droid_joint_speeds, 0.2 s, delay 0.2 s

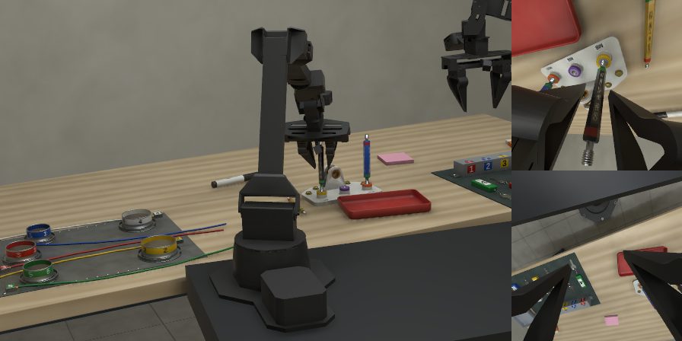R joints 62 29 49 1 104 60, 286 -41 255, -3 -1 -100, -3 100 -1, 66. L joints 27 23 93 6 38 -8, 529 221 94, 36 -25 -90, 52 85 -3, 30. Camera -1266 807 638, 93 -22 -28, -25 -97 -4

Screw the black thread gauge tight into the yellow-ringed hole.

[0.00, 0.00, 0.00, 0.00, 0.00, 0.00, 0.00, 0.26, 0.16, -0.23, -0.97, 0.47, 2.30, 0.55]
